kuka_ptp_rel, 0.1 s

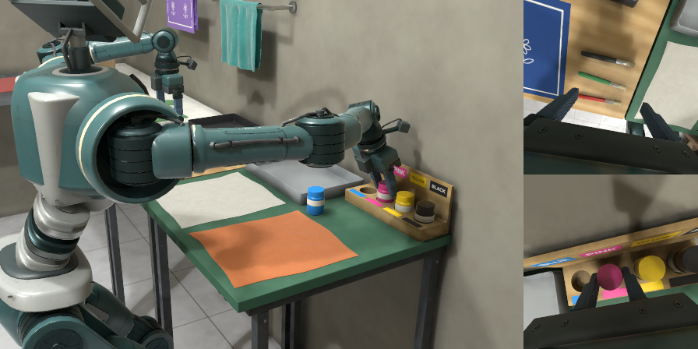R joints 90 21 -97 59 -103 65 -136, 681 -154 863, 42 0 -91, -2 -100 -1, 40. L joints 132 83 -119 116 100 -99 33, 357 388 961, 0 0 -100, 0 -100 0, 110. Torso joints 311. Base. Camera -236 -1079 1387, 49 79 -36, 85 -52 0

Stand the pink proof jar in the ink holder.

R: PTP_REL {A1 -0.18, A2 0.14, A3 -0.08, A4 0.15, A5 -0.12, A6 -0.20, A7 0.09}
R: GRIP(30.6)
